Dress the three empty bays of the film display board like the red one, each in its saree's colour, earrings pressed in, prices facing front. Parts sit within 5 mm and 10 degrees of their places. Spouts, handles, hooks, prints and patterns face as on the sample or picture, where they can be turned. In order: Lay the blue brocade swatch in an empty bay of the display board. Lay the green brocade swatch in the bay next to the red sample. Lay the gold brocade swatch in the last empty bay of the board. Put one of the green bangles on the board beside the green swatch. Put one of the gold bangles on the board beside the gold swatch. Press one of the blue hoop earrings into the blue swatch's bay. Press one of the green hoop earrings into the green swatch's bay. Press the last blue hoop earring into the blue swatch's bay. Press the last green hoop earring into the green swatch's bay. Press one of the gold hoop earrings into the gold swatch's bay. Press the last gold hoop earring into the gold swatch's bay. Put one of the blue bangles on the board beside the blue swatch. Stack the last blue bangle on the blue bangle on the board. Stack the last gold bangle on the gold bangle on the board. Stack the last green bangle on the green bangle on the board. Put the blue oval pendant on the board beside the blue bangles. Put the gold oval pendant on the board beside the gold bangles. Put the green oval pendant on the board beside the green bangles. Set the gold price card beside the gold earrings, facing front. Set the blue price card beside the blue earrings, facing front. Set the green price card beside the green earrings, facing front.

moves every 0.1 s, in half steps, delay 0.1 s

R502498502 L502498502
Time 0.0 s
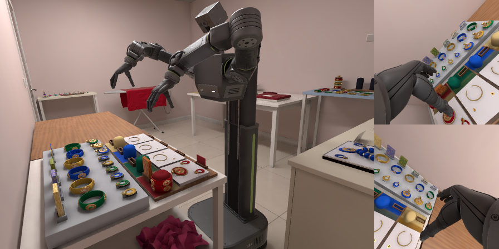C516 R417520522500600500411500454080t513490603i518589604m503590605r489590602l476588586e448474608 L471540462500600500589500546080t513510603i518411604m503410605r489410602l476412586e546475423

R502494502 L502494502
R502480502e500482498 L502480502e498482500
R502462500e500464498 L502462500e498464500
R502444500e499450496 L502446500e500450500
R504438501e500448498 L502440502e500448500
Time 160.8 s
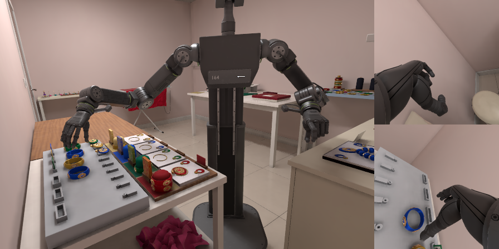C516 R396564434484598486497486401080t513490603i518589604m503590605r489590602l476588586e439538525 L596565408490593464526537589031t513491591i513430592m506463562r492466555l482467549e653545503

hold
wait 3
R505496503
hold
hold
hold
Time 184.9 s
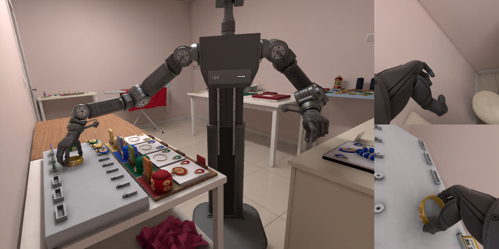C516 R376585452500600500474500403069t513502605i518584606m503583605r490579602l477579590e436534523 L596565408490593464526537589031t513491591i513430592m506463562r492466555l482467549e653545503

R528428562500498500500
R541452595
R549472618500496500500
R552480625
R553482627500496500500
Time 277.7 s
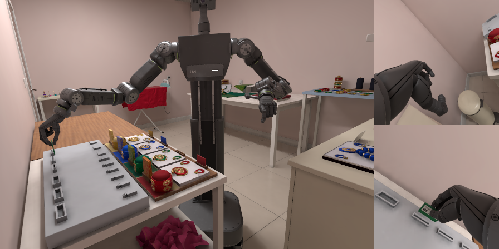C516 R365567447506598483417495444000t513533604i520545605m506545605r491535547l482535543e424530532 L575557451491593464525537589031t513491591i513430592m506463562r492466555l482467549e633537547

B468538500
B463544500
B460548501
B459549501
B459549500
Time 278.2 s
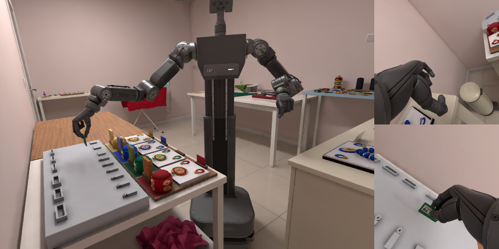C516 R392566465505598483417495444000t513533604i520545605m506545605r491535547l482535543e450530549 L602557469490593464525537589031t513491591i513430592m506463562r492466555l482467549e659537564

B461547500
B465543500
B470537500
B475529500
R496504499 B482521500
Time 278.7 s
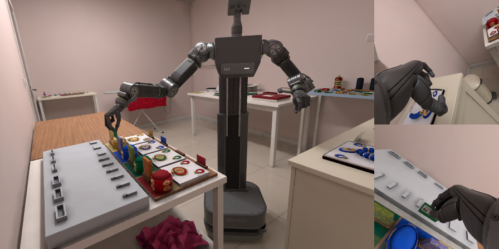C516 R416565481505598483417494444000t513533604i520545605m506545605r491535547l482535543e473530565 L627557485490593464525537589031t513491591i513430592m506463562r492466555l482467549e682538580

B490512500
hold
hold
hold
hold
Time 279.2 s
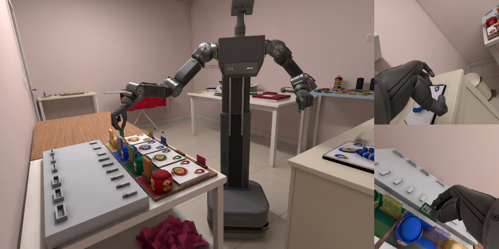C516 R418567483505598483417495444000t513533604i520545605m506545605r491535547l482535543e476530567 L629558487490593464525537589031t513491591i513430592m506463562r492466555l482467549e685538582

hold
hold
hold
hold
hold
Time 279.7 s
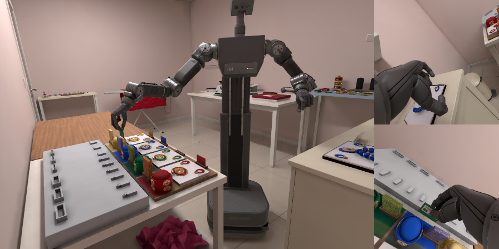C516 R419566483505598483417495444000t513533604i520545605m506545605r491535547l482535543e476530567 L629557487490593464525537589031t513491591i513430592m506463562r492466555l482467549e685537582

hold
hold
R519488503
R541482504
R571486503
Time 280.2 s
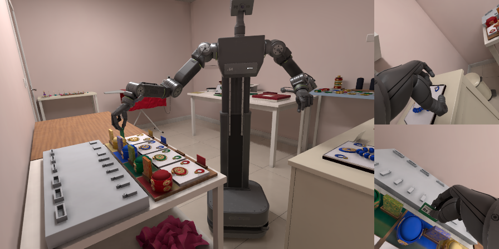C516 R421565483505598483417495444000t513533604i520545605m506545605r491535547l482535543e477531568 L629557487490593464525537589031t513491591i513430592m506463562r492466555l482467549e685537582

R598496505t501510497i499495498m499493497r500501500
R614512504
R620522505
R622528505
R622530505
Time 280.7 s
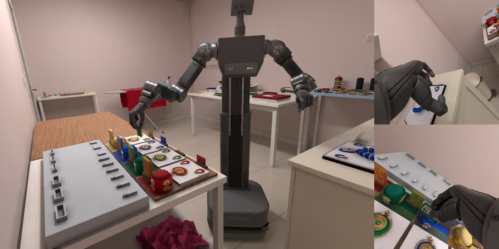C516 R445567484505598483417494444000t513533604i520545605m505544605r491536547l482535542e486541575 L629557487490593464525537589031t513491591i513430592m506463562r492466555l482467549e685537582

R622532505
R622532505
R620530503
R618530504
R610532505e553524512
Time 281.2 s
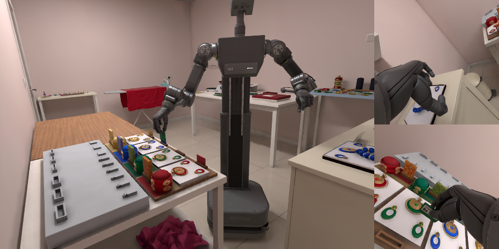C516 R472575485505598483417494444000t513533604i520545605m505544605r491536547l482535542e499550579 L629557487490593464525537589031t513491591i513430592m506463562r492466555l482467549e685538582

R598534505
R572542505
R543546503
R519540503
R506530501
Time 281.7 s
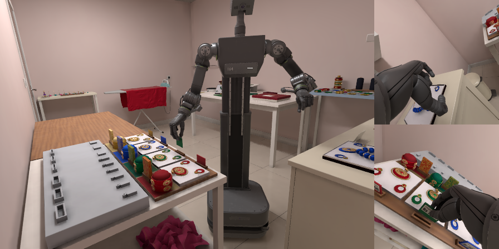C516 R486584485505598483417495444000t513533604i520545605m505544605r491536547l482535542e507553581 L629557487490593464525537589031t513491591i513430592m506463562r492466555l482467549e685537582

R500516502
hold
hold
R500500502
hold
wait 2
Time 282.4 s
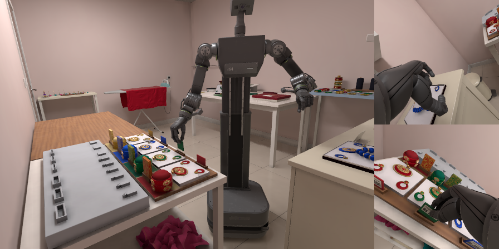C516 R487586485505598483417495444000t513533604i520545605m505544605r491536547l482535542e508553582 L629557487490593464525537589031t513491591i513430592m506463562r492466555l482467549e685537582

R498498502
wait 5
R496502499502496502500
R493508497503492504500
R493518497502492502500
R498524500
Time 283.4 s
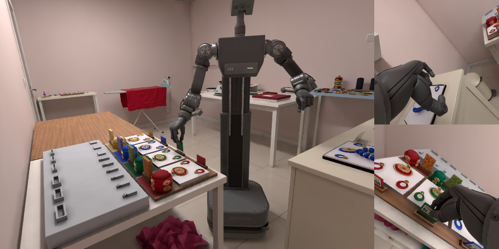C516 R486587485504599485419494441000t513533604i520545605m505544605r491536547l482535542e507553581 L629557487490593464525537589031t513491591i513430592m506463562r492466555l482467549e685537582

R500524502
R500520502
hold
R500504502
Rt501511496m499495498
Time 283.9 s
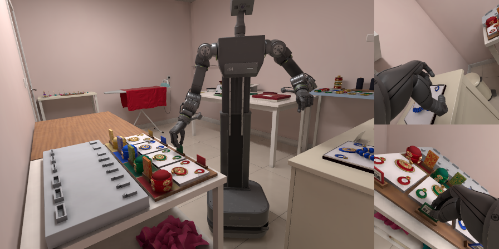C516 R486591485505599485420495441000t513533604i520545605m505544605r491536547l482535542e507553581 L629557487490593464525537589031t513491591i513430592m506463562r492466555l482467549e685537582

hold
hold
R500500502t501506498i499498499m500497498
Rt500499500i500499500m501500500
Ri500501500m500501500
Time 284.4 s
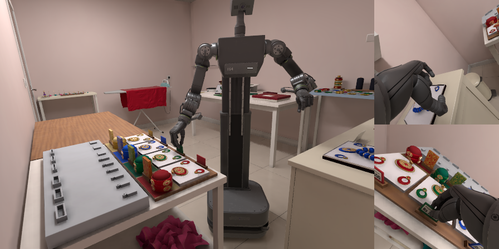C516 R486591485505599485420495441000t513532604i520545605m505545605r491536547l482535542e507553582 L629557487490593464525537589031t513491591i513430592m506463562r492466555l482467549e685537582

Rt500498500i500501500m500502500
Rt500498500i500503500m500502500
R500494502t500497500i500503500m500503500
R500470502t500492500i500509500m500510500r500499503l500499503
R500440502500500502500t500487500i500513500m500514500
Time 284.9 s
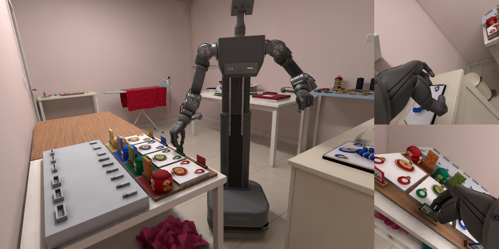C516 R486590485505599485420495441009t513528604i520550605m505549606r491536547l482534543e507553582 L629557487490593464525537589031t513491591i513430592m506463562r492466555l482467549e685537582

R512414510495502509500t500483500i500516500m500518500r500498506l501499505
R525402518488502516500t500482500i500518500m500518500r500500503l501499503
R532408523487504518500t500481500i500519500m500518500r500500503l500500501e529512520
R530422522486504516500t500484500i500518500m500518499r500500502l500500501e537512514
R523444517490504514500t500483499i499515500m500518500l500500501
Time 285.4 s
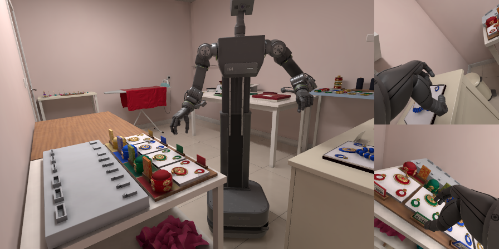C516 R490571488495597478420483443063t513502605i520577606m505577606r492535553l482533547e510554584 L629557487490593464525537589031t513491591i513430592m506463562r492466555l482467549e685537582

R516464512493502509500t500488498i499510499
R507480507i500506499m500507500r500500501l500500501
Ri500503499l500500501
hold
Rt501499500r500499501l501500501
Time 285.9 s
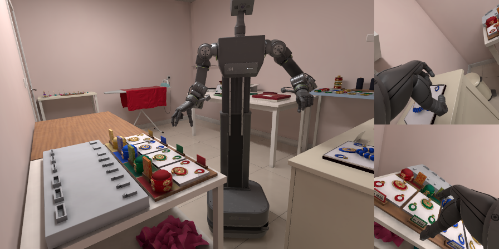C516 R492566489491596475420478444080t513490603i520589604m505590606r492535555l482533549e512555585 L629557487490593464525537589031t513491591i513430592m506463562r492466555l482467549e685537582

R500500502t500499500
hold
hold
hold
R500500502
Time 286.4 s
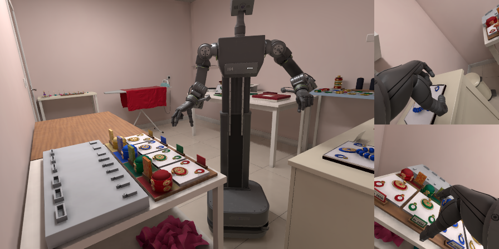C516 R492566489491596475420478444080t513489603i520589604m505590606r492534555l482533550e512555585 L629557487490593464525537589031t513491591i513430592m506463562r492466555l482467549e685537582

hold
hold
hold
hold
